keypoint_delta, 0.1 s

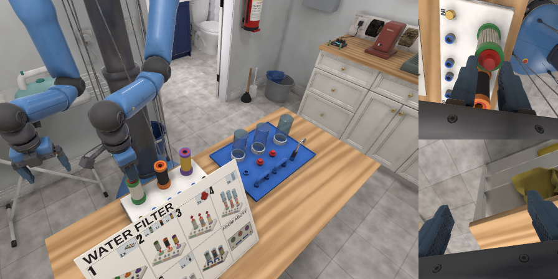R -504 579 436, 0 100 0, 88 0 47, 94. L -232 548 411, 1 100 1, -62 0 79, 28. Base. Camera 727, 1 70 72, 100 -2 0

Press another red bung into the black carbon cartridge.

R500500500 L523480503498499500501500503 B500500500
